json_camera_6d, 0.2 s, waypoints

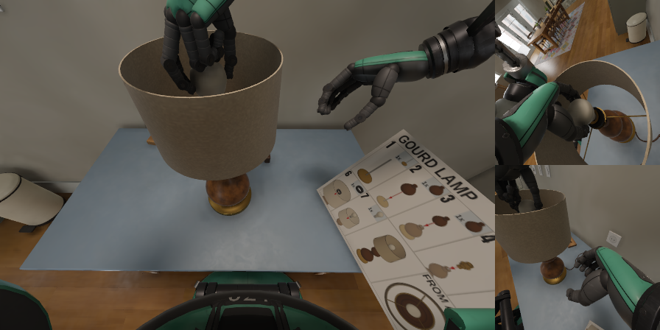R 177 -100 328, -47 76 45, -57 -65 50, 47, tips 15 16 124, 21 78 125, 4 78 125, -13 78 122, -27 80 110. L -62 -143 265, 1 60 80, 83 -44 33, 55, tips 15 -13 124, 24 -83 126, 6 -83 125, -10 -40 66, -22 -39 60. Base. Head 0 45. Camera 550, 0 -60 -80
{"right": {"position": [0.177, -0.100, 0.328], "rotation": [-0.671, 0.022, -0.741, -0.572, -0.652, 0.498], "gripper": 0.047, "thumb": [0.015, 0.016, 0.124], "index": [0.021, 0.078, 0.125], "middle": [0.004, 0.078, 0.125], "ring": [-0.013, 0.078, 0.122], "little": [-0.027, 0.080, 0.110]}, "left": {"position": [-0.062, -0.143, 0.265], "rotation": [-0.550, -0.665, 0.505, 0.835, -0.443, 0.326], "gripper": 0.055, "thumb": [0.015, -0.013, 0.124], "index": [0.024, -0.083, 0.126], "middle": [0.006, -0.083, 0.125], "ring": [-0.010, -0.040, 0.066], "little": [-0.022, -0.039, 0.060]}, "base": [0.000, 0.000, 0.000], "head": [0.001, 0.785]}

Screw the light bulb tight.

{"right": {"position": [0.177, -0.100, 0.328], "rotation": [-0.675, 0.025, -0.737, -0.572, -0.648, 0.503], "gripper": 0.047, "thumb": [0.015, 0.015, 0.124], "index": [0.021, 0.078, 0.125], "middle": [0.004, 0.078, 0.125], "ring": [-0.012, 0.078, 0.121], "little": [-0.027, 0.081, 0.109]}, "left": {"position": [-0.064, -0.143, 0.265], "rotation": [0.136, -0.791, 0.597, 0.991, 0.106, -0.085], "gripper": 0.037, "thumb": [0.016, -0.027, 0.123], "index": [0.023, -0.074, 0.125], "middle": [0.006, -0.074, 0.124], "ring": [-0.010, -0.040, 0.062], "little": [-0.020, -0.040, 0.056]}, "base": [0.000, 0.000, 0.000], "head": [0.002, 0.784]}
